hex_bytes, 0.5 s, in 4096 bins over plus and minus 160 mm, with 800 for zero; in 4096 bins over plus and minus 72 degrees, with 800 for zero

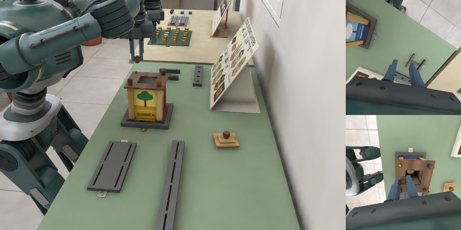R -121 400 1081, 0 100 0, 99 0 14, 17. L -78 407 1316, 0 100 0, -16 0 99, 32. Base. Camera 621, 0 51 86, 100 -1 0

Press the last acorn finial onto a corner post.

8BA7C99638028007F7FF0800800800800800800B4A800800800
